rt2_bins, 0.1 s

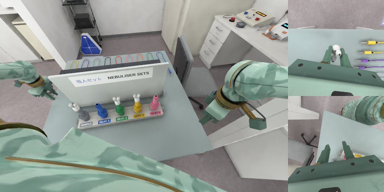R 354 -141 230, 0 0 -100, -87 50 0, 40. L 280 681 68, 1 1 -100, 95 31 1, 25. Base. Head 20 55. Camera 111 25 617, 54 20 -82, 34 -94 0

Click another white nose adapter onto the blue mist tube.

0 128 128 128 128 128 128 162 120 119 142 126 129 136 217 128 128 128 128 128
